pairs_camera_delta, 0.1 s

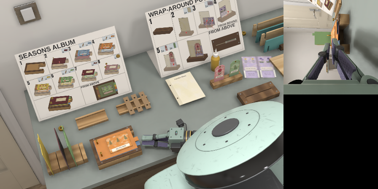R 17 171 1531, -97 3 23, 20 62 76, 5. Base. Camera 1337, -9 -65 -76

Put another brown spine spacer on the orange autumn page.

position x=-3 y=-16 z=-7 rotation rx=-2.9 ry=+5.6 rz=+0.0 grip=+2
